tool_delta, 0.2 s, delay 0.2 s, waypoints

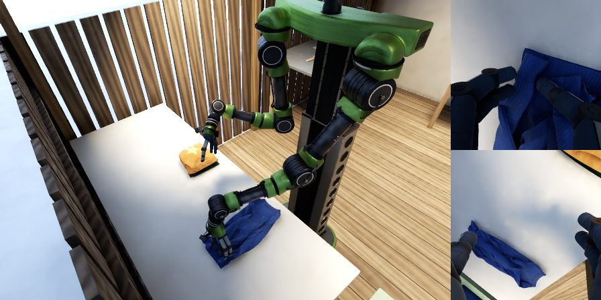R -137 932 1024, -14 92 -37, 32 40 86, 117, tips 0 -68 146, 12 67 147, -12 66 147. L -68 1096 578, 23 82 -53, -63 54 56, 24, tips 0 21 145, 12 -20 147, -12 -20 146. Base. Camera 1134, -4 66 75, 100 5 0

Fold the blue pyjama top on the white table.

R484480512501503483464t500519500i500480500m500480500 L504478455485506499518t500508500i500490500m500491500 B500500500
